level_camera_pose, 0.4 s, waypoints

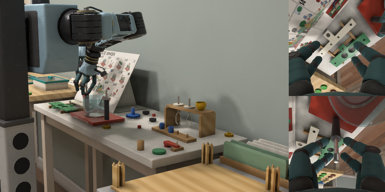R -276 314 1876, -30 94 15, -46 -1 -89, 27, tips 18 -23 131, 19 20 131, -19 15 129, -19 -16 130. L -288 260 2017, 1 100 0, -22 0 -98, 65, tips 18 41 131, 19 -41 131, -19 -41 131, -19 41 131. Base. Camera 430, 0 18 98, 100 0 0
R431579719470594515454499411027t500500500i500500500m500500500r500500500 L428565754501600500478500402065t500500500i500500500m500500500r500500500 B500500500

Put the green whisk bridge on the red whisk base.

R438560715470594515455499411027t500502500i500499500m500504502r500496501 L428565754501600500477500403066i500501500r500501500
